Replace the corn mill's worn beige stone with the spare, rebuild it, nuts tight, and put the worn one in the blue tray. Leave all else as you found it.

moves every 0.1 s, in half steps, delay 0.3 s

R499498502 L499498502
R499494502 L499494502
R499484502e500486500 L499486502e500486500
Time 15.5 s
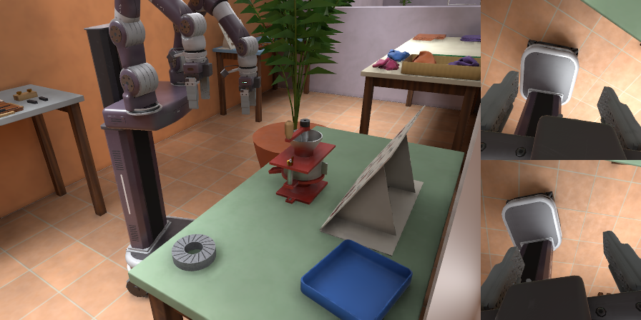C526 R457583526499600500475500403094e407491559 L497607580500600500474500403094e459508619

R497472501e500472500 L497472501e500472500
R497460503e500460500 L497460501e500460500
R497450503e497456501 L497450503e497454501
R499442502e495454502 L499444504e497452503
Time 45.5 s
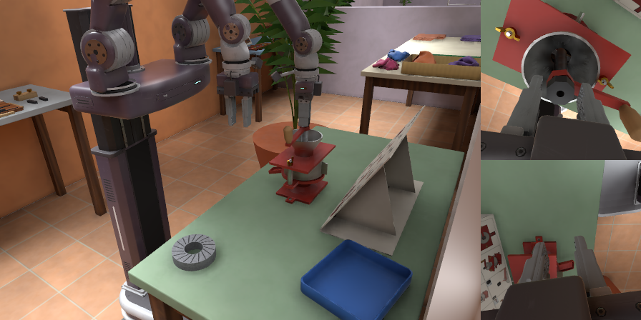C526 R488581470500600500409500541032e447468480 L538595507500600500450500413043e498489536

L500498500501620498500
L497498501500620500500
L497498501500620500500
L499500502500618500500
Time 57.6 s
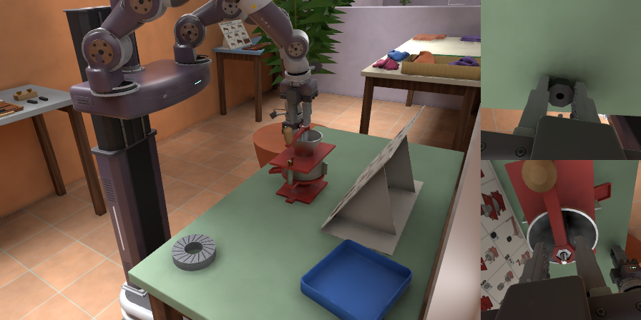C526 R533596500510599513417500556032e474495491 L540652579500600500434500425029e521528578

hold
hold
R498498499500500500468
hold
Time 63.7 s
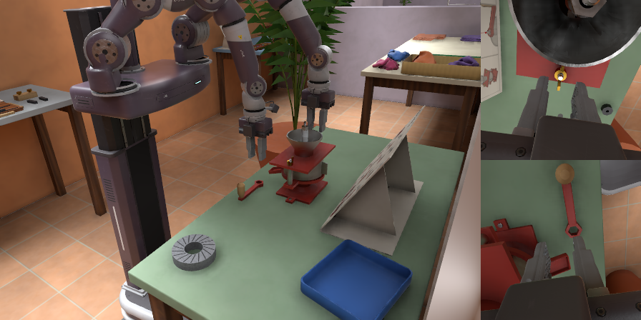C526 R502619504501600499418502557029e472497499 L551609526500600500418500557030e510499545

R573462439
R553496455500500500500
R528526476
R510526491
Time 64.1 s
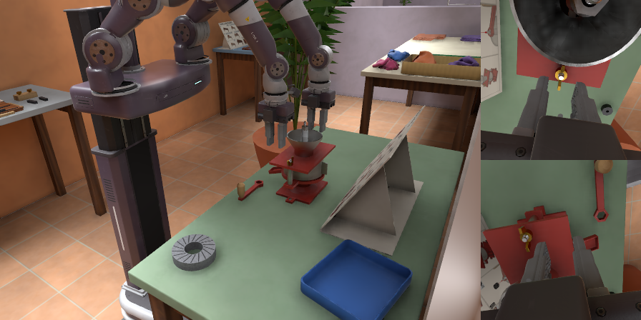C526 R518607492500600500418500557029e474496490 L551609526500600500418500557030e510499545

hold
hold
hold
hold
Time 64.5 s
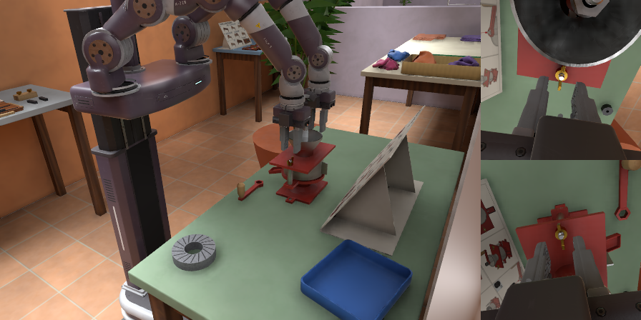C526 R525610487499600500418499557029e477502488 L551609526500600500418500557030e510499545

hold
R497512501 L496512499
R497526501 L496526501
R496532501 L497532501
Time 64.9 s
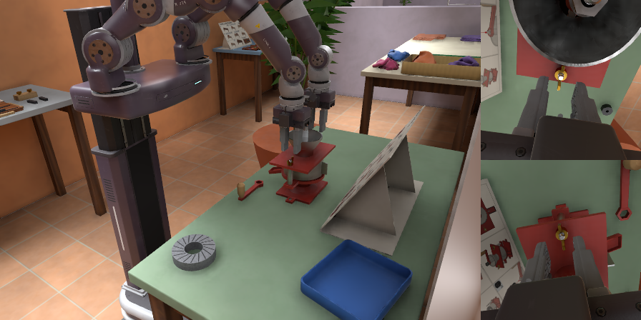C526 R524610487500600500418500557029e477502488 L551609526500600500418500557030e510499545

R497532501 L498534499
R497530501501502498500 L496530499
R498524499501502498471 L496524501501500498471
R496512499 L497512501
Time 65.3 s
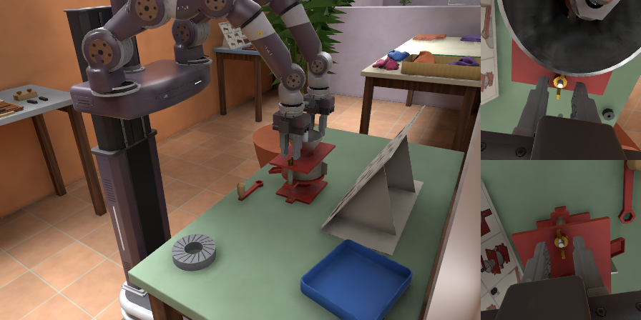C526 R524617487499600500418500557029e478507488 L551616526499600500418500557030e512504544

hold
hold
R496502499500492500500 L496502501500492500500
R496502499500450500500 L497502501500450500500
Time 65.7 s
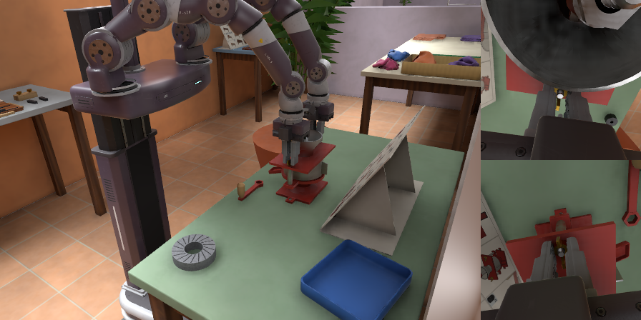C526 R524620487500600500418500557015e479509488 L551619526500600500418500557016e513506543

R498502499498406499500 L497500501500406500500
R498502499498384499500 L496500501500384500500
R498502499498380499500 L496500501500380500500
R498502499498380499500 L496500501500382500500
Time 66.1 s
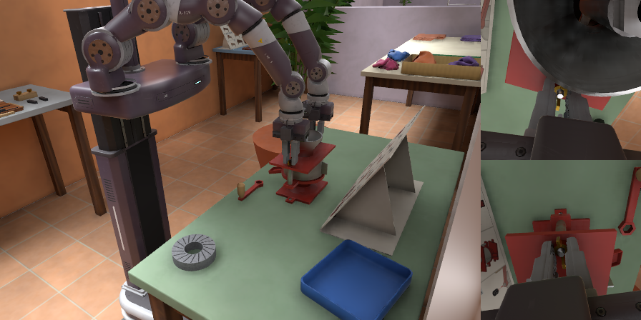C526 R524620487500600500401500514015e479509488 L551619526500600500401500514016e513506543

R498502499498380499500 L496500501500380500500
R498502499500380500500 L494500500500380500500
R498502499500378500500 L494500500500378500500
R498502499498380499500 L494500500500380500500
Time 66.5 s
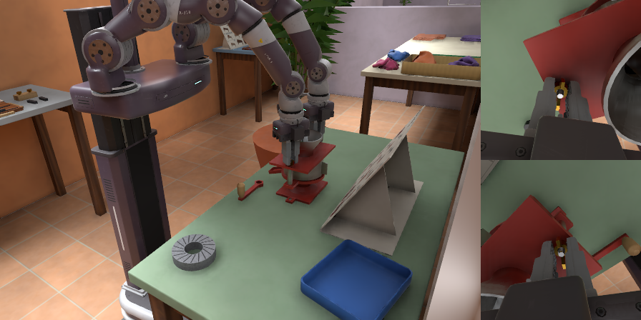C526 R524620487500600500419500441015e479509488 L552619526500600500420500441016e513506543

R498502499498380499500 L494500500500380500500
R498502499498378499500 L494500500498380499500
R500502500500378500500 L492500499497380501500
R500502500498378499500 L492500497497378501500
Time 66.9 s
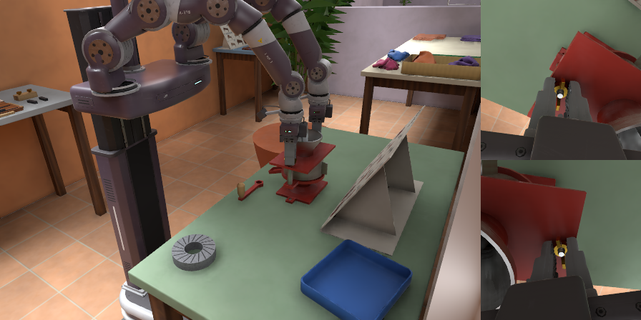C526 R524620487500600500496500400015e479509488 L552619526500600501496501400016e513506543

R500502500499386497500 L492500497497386501500
R499502502501420498500 L492500497497422501500
R499502502501460498514 L492500497497460501514
R499502502501486498500 L495500496497484501500
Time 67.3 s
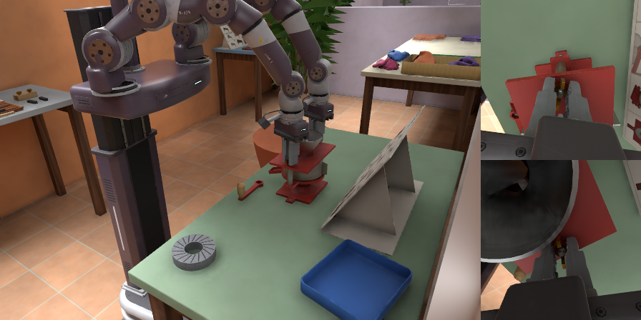C526 R524620487499600500574500432015e479509488 L552619526500600501574500433016e513506543

R497502501500496500500 L495500496
hold
R496492499500508500500 L497492501500508500500
R498470499501550498500 L497470501500550500500
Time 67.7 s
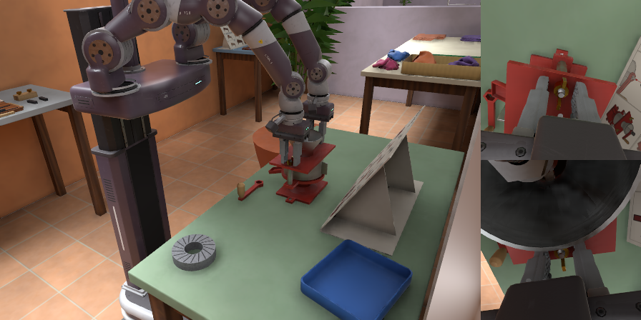C526 R524620487499600500585501447029e479509488 L551619526500600500585501447030e513507543

R498450499501594498500 L498452499500594500500
R497460501500616500500 L496462499500616500500
R496484501502620501500 L496484499500620500500
R498498499502620501500 L498498499500620500500
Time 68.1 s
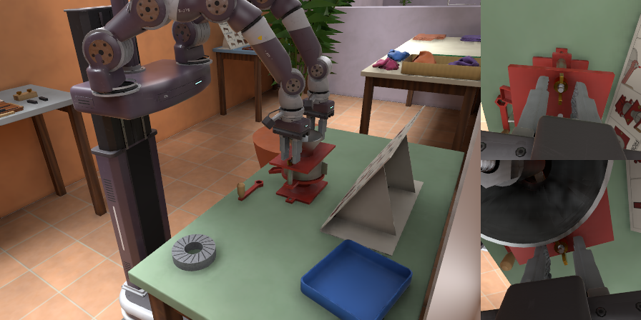C526 R524615487500600500561500421029e477505488 L551614526500600500561500421030e511502544

R499500497502620501500 L500500500500620500500
R498500499500620500500 L497498501500620500500
R497498501500618500500 L497498501500618500500
R497498501502618501500 L497498501501618498500
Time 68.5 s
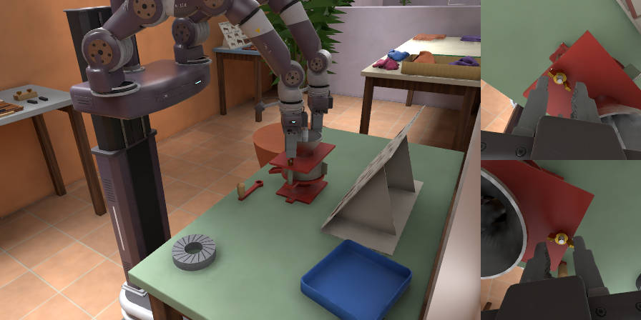C526 R524613487500600500475500403029e477504488 L551612526500600500476500403030e511501544

R498498499502620501500 L498498499501622498500
R498498499500620500500 L496498499500620500500
R498498499501614498500 L496498499500612500500
R498498499501570498500 L497498501501570498500
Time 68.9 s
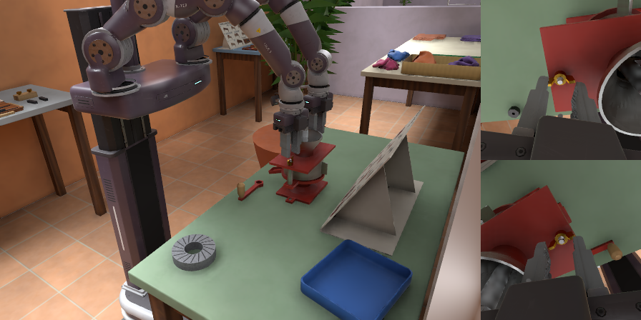C526 R524613487499600500405499468029e477504488 L551612526500600500405500469030e511501544

R496498501500524500500 L497498501501524498500
L498498499500504500500
L498498499
hold
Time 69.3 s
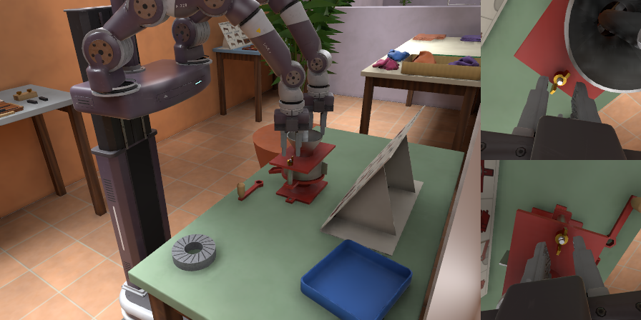C526 R524613487500600500401500511029e477504488 L551612526500600500401500511030e511501544

hold
hold
hold
R496498499
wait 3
R498524499500550500500 L498522499500548500500
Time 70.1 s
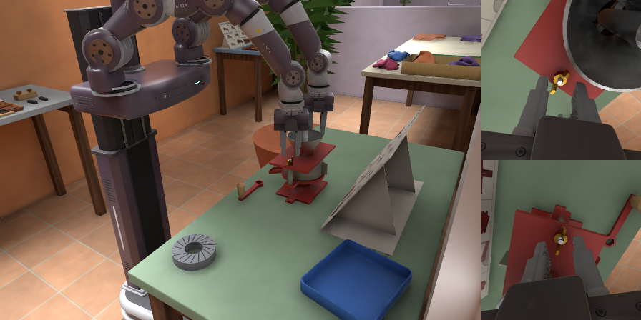C526 R524613487500600500401500511029e477504488 L551612526500600500401500511030e511501544

R498544499500590500500 L498544499500590500500
R498538499500570500500 L498538499501574498500
R500514500501526498471 L498514499501534498471
R496502501501506498500 L496502501
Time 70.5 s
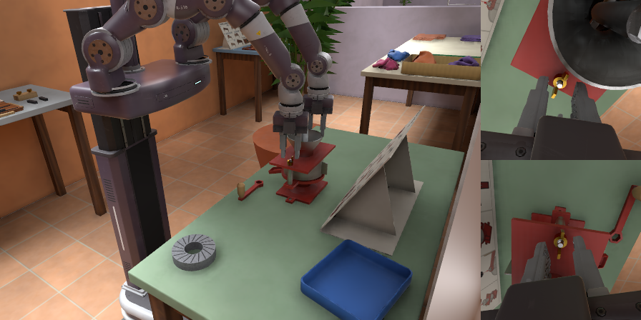C526 R524619487499600500413499548029e478508488 L551618526499600500413499549030e512505544

R496498499
hold
R496498499498490499500 L497498501500492500500
R496498499498450499500 L497498501500450500500
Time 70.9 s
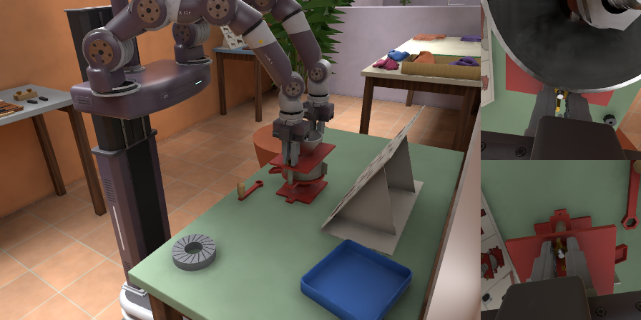C526 R524620487500600500416500554015e479509488 L551619526500600500417500556016e513507543

R496498499500406500500 L497498501500406500500
R496498499500384500500 L496498501500386500500
R496498499498380499500 L496498501500380500500
R496498499499378497500 L496498501500378500500
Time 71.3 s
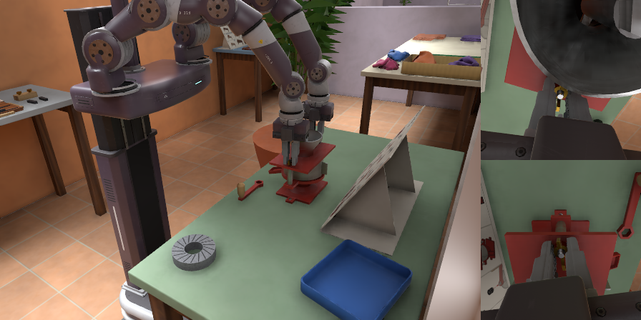C526 R524620487500600500401500510015e479509488 L551619526500600500401500513016e513507543

R496498499501378498500 L496498501500378500500
R496498499500380500500 L496498501500380500500
R498498499500380500500 L494498500500378500500
R498498499500382500500 L494498500500380500500
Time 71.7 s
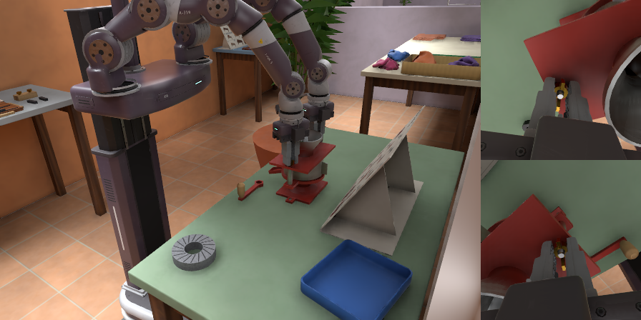C526 R524620487500600500423500437015e479509488 L552619526500600500421500439016e513507543

R498498499498382499500 L494498500500380500500
R498498499498382499500 L494498500500382500500
R498498499498380499500 L494498498500382500500
R498498499499380497500 L494498498500378500500
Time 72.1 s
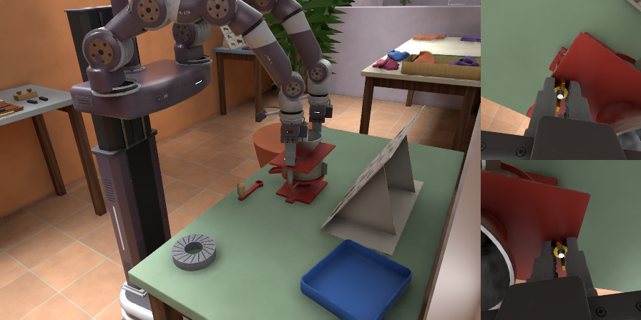C526 R524620487500600500501500400015e479509488 L552619526500600500499500400016e513507543

R498498499499388497500 L494498498500386500500
R498498499498422499500 L494498498500422500500
R498498499498460499514 L494498498500460500514
R498498499501486498500 L495498496500486500500
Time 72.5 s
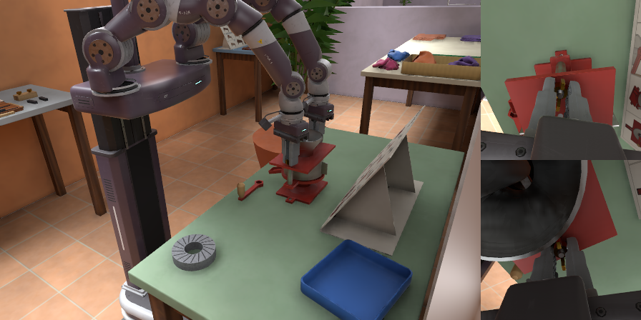C526 R524620487500600500577501436015e479509488 L552619526500600500575500434016e512507543

hold
R496498499
R496494501498508499500 L497492501500508500500
R497470501500550500500e500476500 L497470501500550500500e500500500
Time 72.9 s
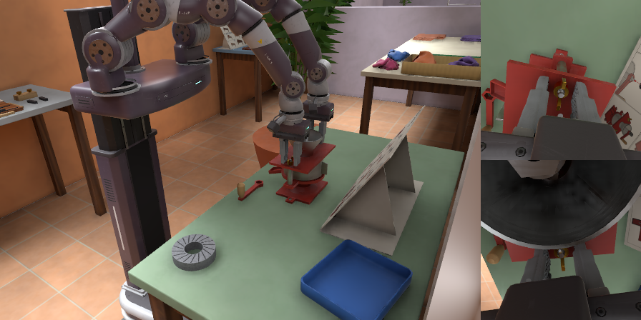C526 R524620487500600501587500451029e479509488 L551619526500600500586500449030e512507543

R497450501500594500500e499478497 L497450501500594500500e492464505
R496460499500618500500 L496460499498616499500
R496486499500620500500 L496484501500620500500
R496498499502620501500 L498498499502620501500
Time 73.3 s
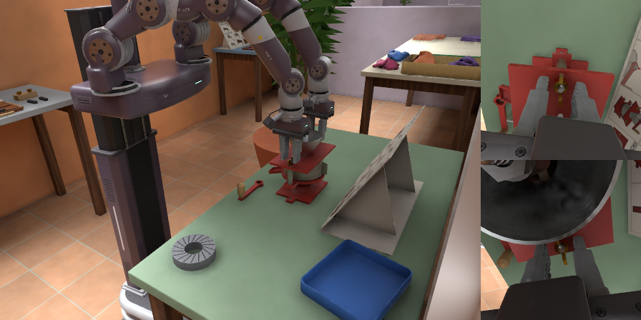C526 R524615487500600500565500424029e477505488 L551614526500600500562500422030e511502544

R500500500502620501500 L501500498500620500500
R498498499502620501500 L498498499500620500500
R497498501500622500500 L497496501500620500500
R496498501501620498500 L496498501500620500500
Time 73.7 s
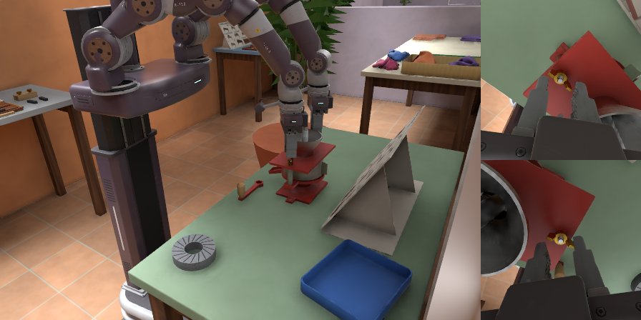C526 R524613487500600500481500402029e477504488 L551612526500600500478500402030e511501544

R496498501501618498500 L497498501501620498500
R498498499502618501500 L498498499501620498500
R498498499502612501500 L498498499500612500500
R498498499500572500500 L498498499500570500500
